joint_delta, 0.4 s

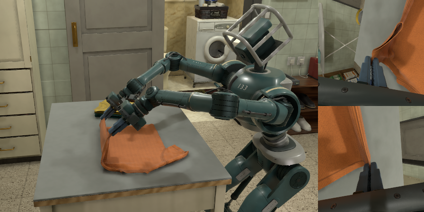R joints 103 36 -113 83 -118 46 -28, 683 -204 58, 72 3 -69, 69 3 72, 3. L joints 110 28 -110 89 -122 59 -13, 660 123 137, 78 2 -63, -63 -3 -78, 4. Torso joints 263. Base. Camera 724 1343 709, -18 -92 -36, -98 19 1

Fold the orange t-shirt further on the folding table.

R503524497554460512541502 L521540485637473551582502 B500500500
